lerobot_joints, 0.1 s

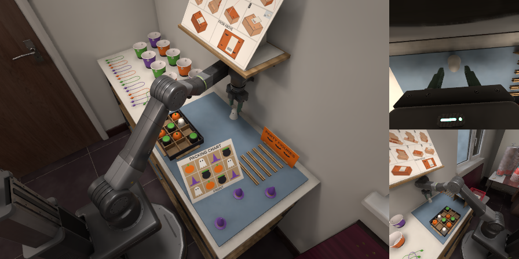R joints -15 60 34 0 86 15, 760 124 89, 0 0 -100, 0 -100 0, 50. Torso joints 373. Base. Camera 184 -447 883, 31 55 -78, 84 -54 -4
{"j1.pos": -15.3, "j2.pos": 60.4, "j3.pos": 33.7, "j4.pos": -0.1, "j5.pos": 85.7, "j6.pos": 15.1, "grip.pos": 46, "t1.pos": 372.7, "forward.pos": 0.0, "left.pos": 0.0, "turn_left.pos": 0.0}

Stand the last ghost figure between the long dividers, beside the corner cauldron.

{"j1.pos": -15.3, "j2.pos": 61.2, "j3.pos": 35.5, "j4.pos": -0.1, "j5.pos": 83.1, "j6.pos": 15.1, "grip.pos": 46, "t1.pos": 372.7, "forward.pos": 0.0, "left.pos": 0.1, "turn_left.pos": 0.0}
